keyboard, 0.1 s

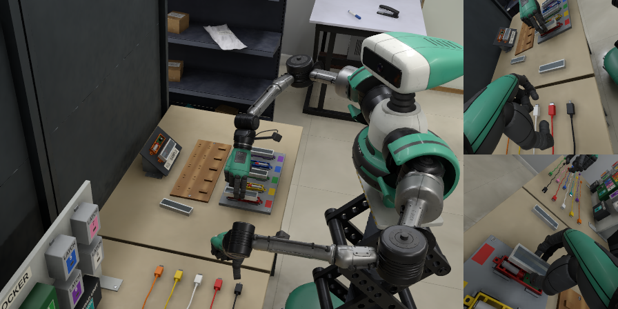R 88 1051 1293, -1 100 -4, -19 -4 -98, 26, tips 15 27 124, 23 68 125, 6 68 125, -10 43 56, -22 41 51. L 57 988 917, 0 100 0, 21 0 -98, 25, tips 16 -19 106, 16 -74 108, 7 -44 74, -10 -40 66, -21 -39 59. Base. Camera 1946, 3 57 82, 100 -6 0

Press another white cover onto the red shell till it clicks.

R> d2 f2 w3 i1 x15
